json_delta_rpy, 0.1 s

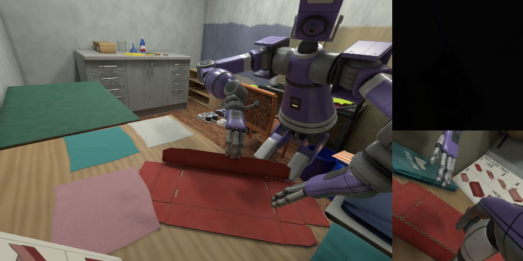R 516 73 76, 18 20 -96, 66 71 27, 75, tips 15 1 126, 21 89 125, 4 94 125, -13 93 122. L 563 372 97, -3 34 -94, -8 93 34, 30, tips 56 -104 75, 27 -144 97, 4 -153 102, -17 -144 100. Base. Camera 934 393 406, -54 -70 -46, -81 57 8

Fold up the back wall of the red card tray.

{"right": {"position": {"x": 0.6, "y": 0.6, "z": -3.5}, "grip": 0.65, "index": {"index_x": 0.0, "index_y": -3.4, "index_z": 0.1}, "middle": {"middle_x": 0.0, "middle_y": -1.5, "middle_z": 0.4}, "ring": {"ring_x": 0.0, "ring_y": -1.8, "ring_z": 0.1}}}
